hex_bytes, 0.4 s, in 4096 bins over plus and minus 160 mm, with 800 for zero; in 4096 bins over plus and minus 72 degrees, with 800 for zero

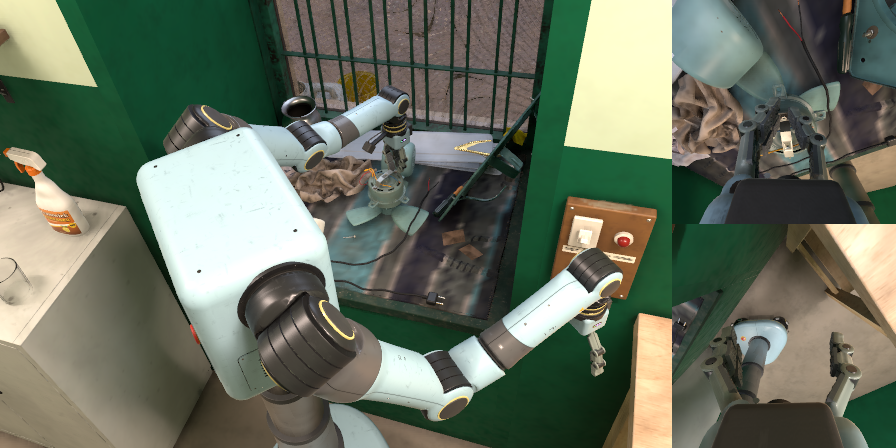R 324 1094 636, 0 100 0, 43 0 -90, 104. L 27 1207 1307, 0 100 0, 57 0 -82, 11. Camera 1342, -9 73 67, 99 12 0

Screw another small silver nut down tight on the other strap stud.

8008008008008008000007EF8387FC803809B0CEC7
